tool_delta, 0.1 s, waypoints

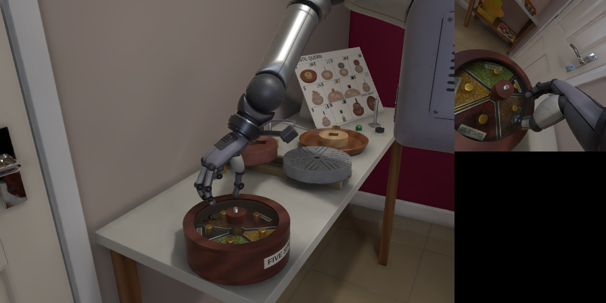R -23 325 620, -1 100 1, -90 -1 -43, 39, tips 13 14 104, 20 65 105, 6 65 105, -8 34 55. Base. Camera 418, -2 36 93, 100 5 0

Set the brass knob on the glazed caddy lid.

R344487502500501529499t500500500i500500500m500501501r500500500 B500500500
